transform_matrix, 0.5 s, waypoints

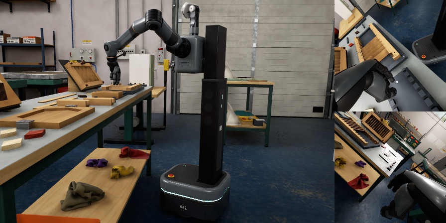R 401 -482 994, 0 1 -100, 87 50 1, 52, tips 17 12 124, 27 81 125, 6 81 125, -16 81 121. L 403 419 935, -13 33 -93, -35 87 36, 14, tips 17 -32 123, 25 -62 125, 6 -62 124, -13 -40 66. Base. Camera -727 1844 1051, 46 -87 -17, -88 -47 2
right matrix: -0.500 0.866 0.004 0.401 0.866 0.500 0.008 -0.482 0.005 0.008 -1.000 0.994; gripper: 0.052; thumb: 0.017 0.012 0.124; index: 0.027 0.081 0.125; middle: 0.006 0.081 0.125; ring: -0.016 0.081 0.121
left matrix: -0.928 -0.350 -0.129 0.403 -0.373 0.867 0.331 0.419 -0.004 0.355 -0.935 0.935; gripper: 0.014; thumb: 0.017 -0.032 0.123; index: 0.025 -0.062 0.125; middle: 0.006 -0.062 0.124; ring: -0.013 -0.040 0.066
base: 0.000 0.000 0.000

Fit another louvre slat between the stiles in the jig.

right matrix: -0.500 0.866 0.004 0.402 0.866 0.500 0.007 -0.482 0.004 0.007 -1.000 0.994; index: 0.027 0.082 0.125; middle: 0.006 0.082 0.125; ring: -0.016 0.082 0.121
left matrix: -0.921 -0.381 -0.084 0.356 -0.390 0.896 0.212 0.521 -0.006 0.228 -0.974 0.920; middle: 0.006 -0.063 0.124
